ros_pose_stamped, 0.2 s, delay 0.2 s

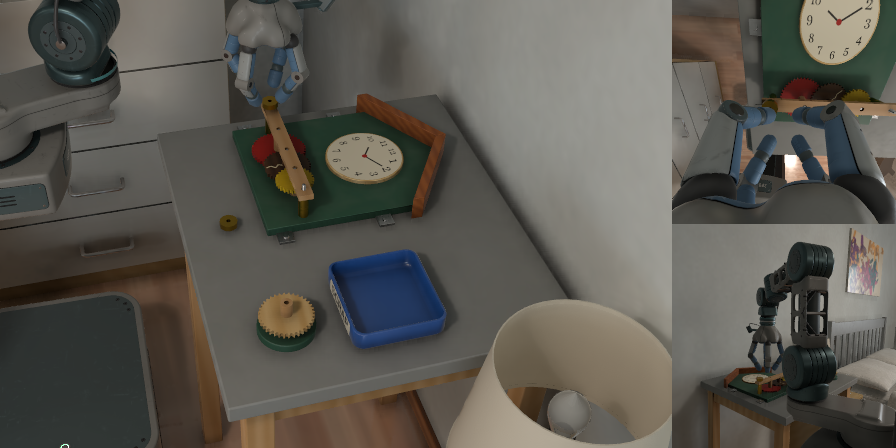R 489 -64 107, -1 -1 -100, -65 -76 1, 38, tips 0 -28 157, 28 0 157, 0 28 157, -28 0 157. Base. Camera 256 -1266 937, 21 71 -67, 97 -25 4
pose: {position: {x: 0.4891, y: -0.0643, z: 0.1068}, orientation: {x: 0.938, y: -0.346, z: -0.002, w: 0.005}}
gripper: {position: 0.0376}
thumb: {thumb_x: 0.0000, thumb_y: -0.0284, thumb_z: 0.1571}
index: {index_x: 0.0285, index_y: 0.0000, index_z: 0.1574}
middle: {middle_x: 0.0000, middle_y: 0.0282, middle_z: 0.1571}
ring: {ring_x: -0.0282, ring_y: 0.0000, ring_z: 0.1570}
base: {forward: 0.0000, left: 0.0000, turn_left: 0.000}

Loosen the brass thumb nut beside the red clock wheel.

pose: {position: {x: 0.5013, y: -0.0405, z: 0.0724}, orientation: {x: 0.851, y: -0.525, z: 0.001, w: 0.000}}
gripper: {position: 0.0326}
thumb: {thumb_x: 0.0000, thumb_y: -0.0244, thumb_z: 0.1571}
index: {index_x: 0.0235, index_y: 0.0000, index_z: 0.1574}
middle: {middle_x: 0.0000, middle_y: 0.0242, middle_z: 0.1570}
ring: {ring_x: -0.0242, ring_y: 0.0000, ring_z: 0.1570}
